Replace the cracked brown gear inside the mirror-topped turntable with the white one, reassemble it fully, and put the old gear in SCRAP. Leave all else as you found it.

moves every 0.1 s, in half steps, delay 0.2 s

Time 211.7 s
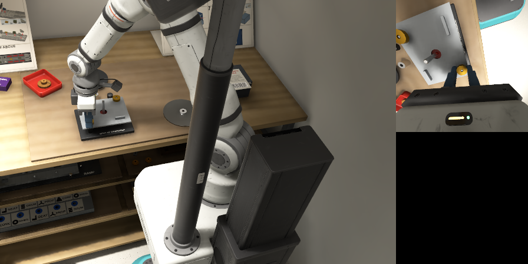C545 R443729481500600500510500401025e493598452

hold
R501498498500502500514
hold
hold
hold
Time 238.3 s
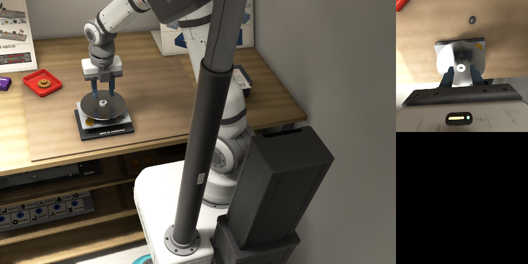C545 R451714500500600500594500534036e504593455

R501540599
R504558589
R504572570
R501580551
R500570529
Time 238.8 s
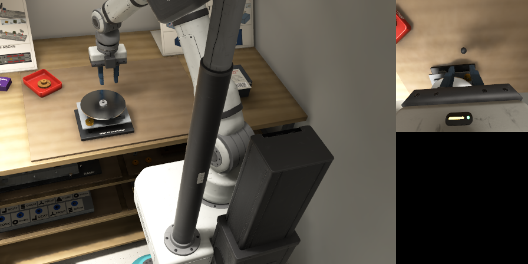C545 R452724525500600500594500534036e498604473

R500550509
R500524500
hold
hold
hold
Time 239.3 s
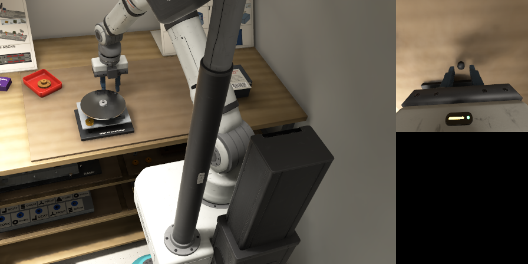C545 R452735529500600500594500534036e494611479

hold
R500500500
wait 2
R498514499
R496526498
R496530498
R498526499
R501516498
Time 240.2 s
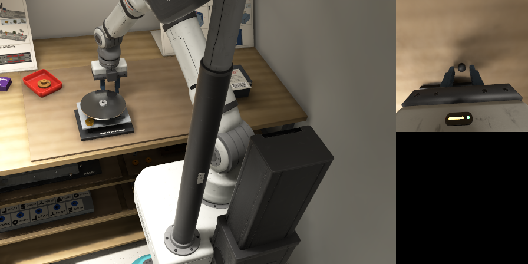C545 R452740529500600500594500534036e493613480

R500506500
hold
R500500500500500500464
hold
hold
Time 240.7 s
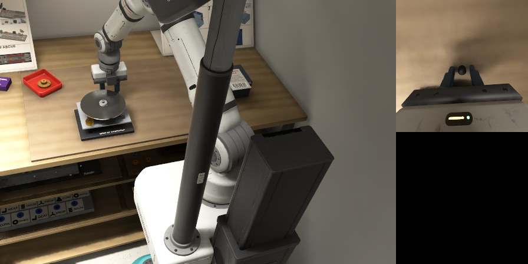C545 R452742529500600500594500534036e492615481

hold
hold
hold
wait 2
R501480498
R501460498
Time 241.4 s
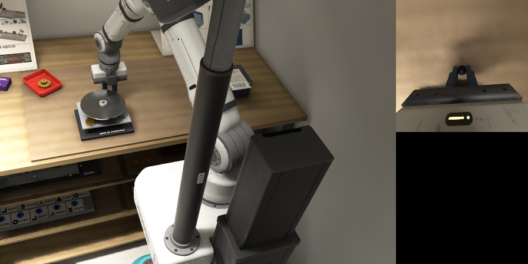C545 R452742529500600500594500534019e492615481

R500436489
R500422480
R500414467
R501414454
R499420443
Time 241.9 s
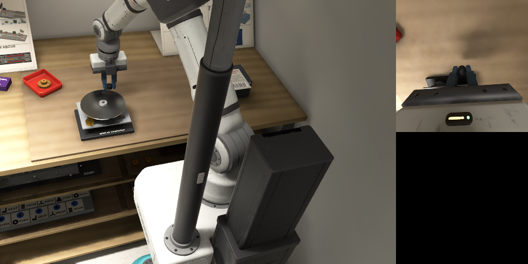C545 R452725525500600501594500534019e498605472

R499428434
R499438425
R499448420
R500470423
R499492434
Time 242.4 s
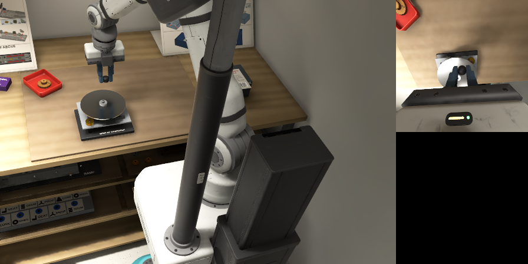C545 R451707506500600501594500534019e507593456

R499512458
R500522480
R501518494
hold
hold
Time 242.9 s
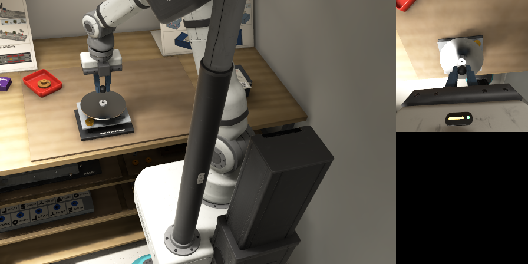C545 R451709496500600500594500534019e507591451

R500500500
hold
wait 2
R500516500
R500532500
R500538500
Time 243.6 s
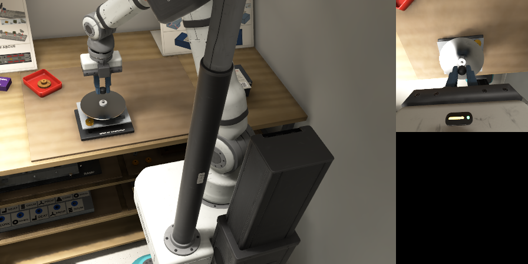C545 R451709496500600500594500534019e507592452

R500536500
R501526498
R500516500
R500512500
R500512500
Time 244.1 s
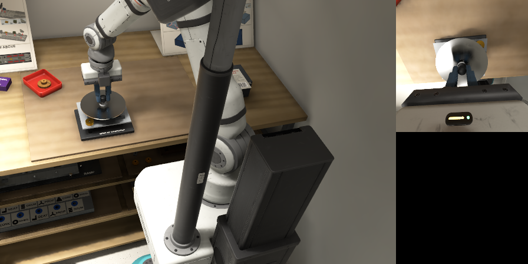C545 R451718496500600500594500534019e503594455

hold
hold
R500510500
R500516500
R500520500
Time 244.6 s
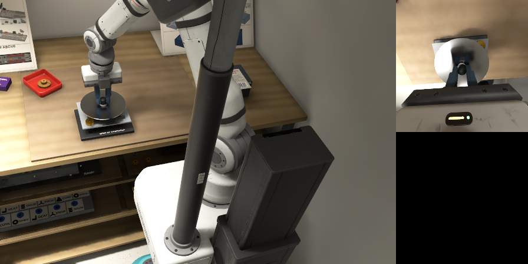C545 R451719496500600501594500534019e502594455

R500524500
hold
hold
hold
R501516498
R501508498
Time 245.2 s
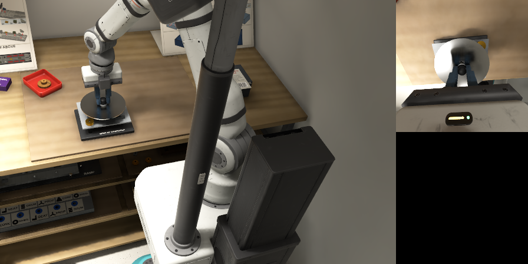C545 R451720496500600501594500534019e502595456

R501504498
R501498498
hold
hold
hold
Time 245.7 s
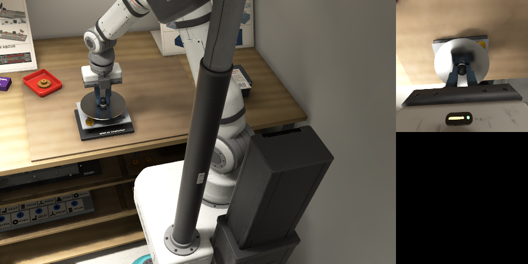C545 R451720496500600501594500534019e502595455

R501498498498500499516
hold
hold
R499500502
hold
R500500500
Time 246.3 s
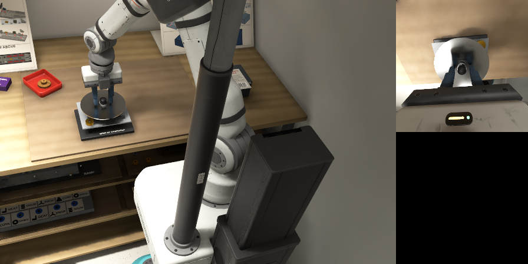C545 R451720496500600500594500534035e502595455

hold
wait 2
R500478500
R501454498500500500540
R510430493502500501540
R517418486500500500540
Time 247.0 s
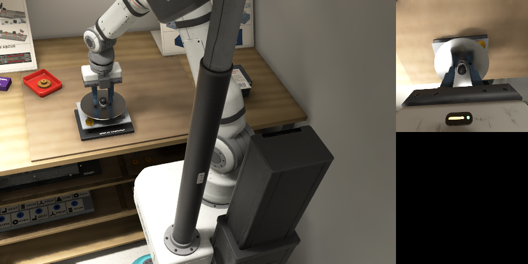C545 R451717496500600500594500534035e504593454

R531416475500500500540
R540422470500500500540
R537440471500500500540
R528460477498500499540
R514482489499500497535
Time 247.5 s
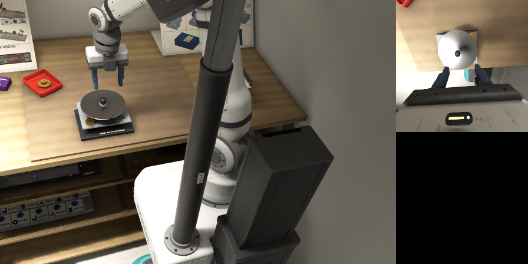C545 R458696491499600501594500534071e520585441

hold
hold
R500500500
hold
hold
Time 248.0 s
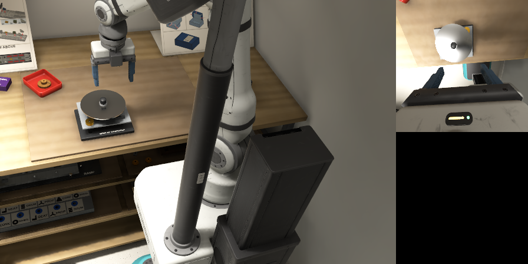C545 R461692488500600500594500534098e523585439

hold
hold
hold
hold
hold
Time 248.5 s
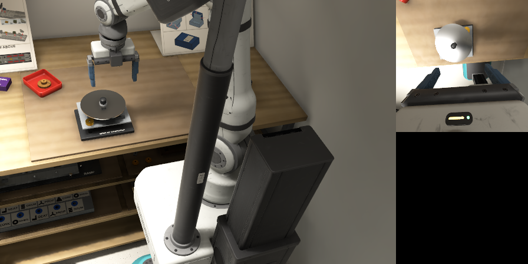C545 R461692488500600500594500534110e523585439

hold
hold
hold
hold
hold
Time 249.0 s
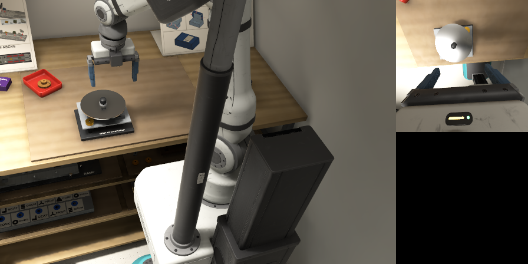C545 R461692488500600500594500534110e523585439

done
